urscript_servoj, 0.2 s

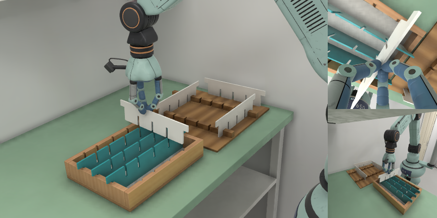R joints -9 21 97 -1 53 99, 485 78 141, 1 0 -100, 1 -100 0, 0, tips 0 -10 146, 5 4 146, -5 4 145. Torso joints 269. Base. Camera -201 767 599, 60 -67 -43, -76 -65 -5
servoj([-0.1566, 0.3590, 1.6950, -0.0247, 0.9333, 1.7321])
rq_move(255)
set_thumb([0.000, -0.010, 0.146])
set_index([0.005, 0.004, 0.146])
set_middle([-0.005, 0.004, 0.145])
set_torso([0.269])
set_base([0.000, 0.000, 0.0000])

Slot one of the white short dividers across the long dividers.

servoj([-0.1562, 0.3734, 1.7065, -0.0255, 0.9077, 1.7320])
rq_move(190)
set_thumb([0.000, 0.017, 0.127])
set_index([-0.026, -0.015, 0.115])
set_middle([0.027, -0.016, 0.114])
